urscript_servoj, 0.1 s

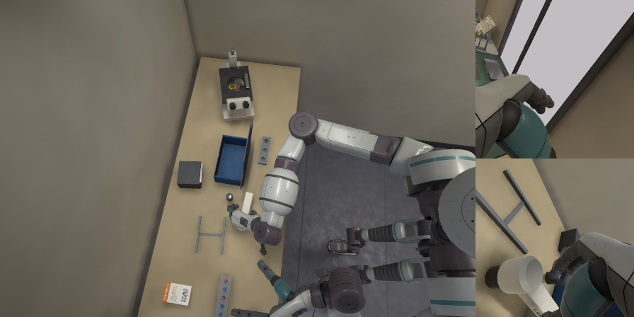R joints 96 31 -95 103 33 -108 71, 708 -147 103, -12 -56 -82, 98 -21 0, 55, tips 21 20 153, 33 96 155, 9 96 154. L joints 83 35 -29 133 20 -115 120, 690 180 578, 78 -42 -47, -47 -88 1, 119, tips 21 14 152, 30 -130 154, 6 -130 154. Torso joints 493. Base. Camera 709 177 1518, 2 -38 -92, -100 -2 -2
servoj([1.6708, 0.5335, -1.6624, 1.7977, 0.5688, -1.8823, 1.2453]) # right
rq_move(136) # right
set_thumb([0.021, 0.020, 0.153]) # right
set_index([0.033, 0.096, 0.155]) # right
set_middle([0.009, 0.096, 0.154]) # right
servoj([1.4472, 0.6106, -0.5060, 2.3227, 0.3435, -2.0026, 2.0975]) # left
rq_move(0) # left
set_thumb([0.021, 0.014, 0.152]) # left
set_index([0.030, -0.130, 0.154]) # left
set_middle([0.006, -0.130, 0.154]) # left
set_torso([0.493])
set_base([0.000, 0.000, 0.0000])

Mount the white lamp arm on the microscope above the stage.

servoj([1.6673, 0.5344, -1.6643, 1.7970, 0.5650, -1.8788, 1.2471]) # right
set_base([0.000, 0.000, -0.0001])
